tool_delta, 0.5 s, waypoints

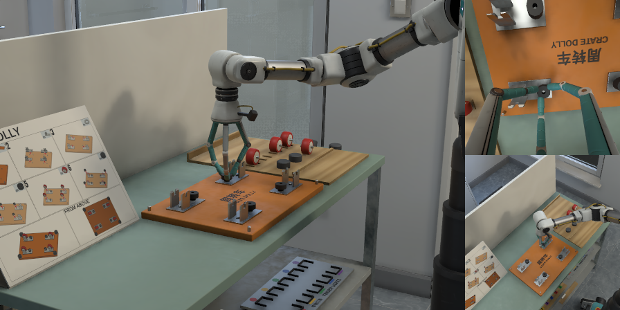R -12 594 1905, 0 100 -1, -90 0 -43, 21, tips 0 -16 198, 19 7 199, -15 4 198. Base. Camera 636, 0 27 96, 100 0 0

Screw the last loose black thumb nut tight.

R500501500500500487502t500498501i501500500m499501500
